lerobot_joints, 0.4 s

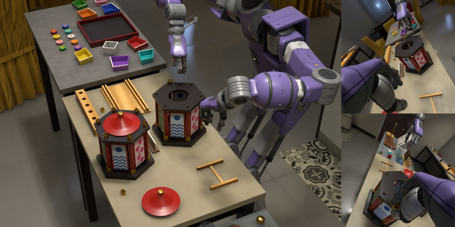R joints 139 48 -113 135 87 -40 19, 358 -28 192, 0 -1 -100, 33 94 0, 10, tips 15 33 124, 24 57 126, 6 58 125, -10 42 56. L joints 106 86 -73 99 122 -78 -57, 416 366 221, 0 0 -100, -36 93 0, 32, tips 15 -23 125, 24 -70 126, 7 -70 126, -10 -40 66. Torso joints 445. Base. Camera 1036 1502 1270, -30 -73 -61, -92 39 -2
{"right_j1.pos": 139.1, "right_j2.pos": 47.6, "right_j3.pos": -112.9, "right_j4.pos": 135.2, "right_j5.pos": 86.8, "right_j6.pos": -40.1, "right_j7.pos": 19.2, "right_grip.pos": 10, "right_thumb_x.pos": 15.2, "right_thumb_y.pos": 32.6, "right_thumb_z.pos": 124.4, "right_index_x.pos": 24.1, "right_index_y.pos": 57.1, "right_index_z.pos": 125.7, "right_middle_x.pos": 5.7, "right_middle_y.pos": 57.7, "right_middle_z.pos": 125.3, "right_ring_x.pos": -9.9, "right_ring_y.pos": 42.2, "right_ring_z.pos": 56.2, "left_j1.pos": 106.4, "left_j2.pos": 86.3, "left_j3.pos": -72.9, "left_j4.pos": 99.0, "left_j5.pos": 121.6, "left_j6.pos": -78.4, "left_j7.pos": -57.3, "left_grip.pos": 33, "left_thumb_x.pos": 15.3, "left_thumb_y.pos": -23.3, "left_thumb_z.pos": 124.7, "left_index_x.pos": 24.1, "left_index_y.pos": -70.3, "left_index_z.pos": 125.5, "left_middle_x.pos": 6.6, "left_middle_y.pos": -70.3, "left_middle_z.pos": 125.8, "left_ring_x.pos": -10.0, "left_ring_y.pos": -39.8, "left_ring_z.pos": 65.7, "t1.pos": 444.6, "forward.pos": 0.0, "left.pos": 0.0, "turn_left.pos": 0.0}

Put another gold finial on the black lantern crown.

{"right_j1.pos": 135.9, "right_j2.pos": 27.6, "right_j3.pos": -107.3, "right_j4.pos": 130.3, "right_j5.pos": 75.5, "right_j6.pos": -41.7, "right_j7.pos": 41.9, "right_grip.pos": 0, "right_thumb_x.pos": 15.9, "right_thumb_y.pos": 40.5, "right_thumb_z.pos": 121.9, "right_index_x.pos": 23.1, "right_index_y.pos": 53.1, "right_index_z.pos": 124.4, "right_middle_x.pos": 5.7, "right_middle_y.pos": 53.4, "right_middle_z.pos": 123.6, "right_ring_x.pos": -9.9, "right_ring_y.pos": 41.4, "right_ring_z.pos": 56.6, "left_j1.pos": 106.2, "left_j2.pos": 86.3, "left_j3.pos": -73.0, "left_j4.pos": 98.9, "left_j5.pos": 121.7, "left_j6.pos": -78.2, "left_j7.pos": -57.5, "left_grip.pos": 33, "left_thumb_x.pos": 15.5, "left_thumb_y.pos": -22.8, "left_thumb_z.pos": 124.7, "left_index_x.pos": 24.1, "left_index_y.pos": -69.8, "left_index_z.pos": 125.5, "left_middle_x.pos": 6.6, "left_middle_y.pos": -69.9, "left_middle_z.pos": 125.8, "left_ring_x.pos": -10.0, "left_ring_y.pos": -40.3, "left_ring_z.pos": 65.0, "t1.pos": 446.0, "forward.pos": -0.1, "left.pos": 0.1, "turn_left.pos": 0.0}
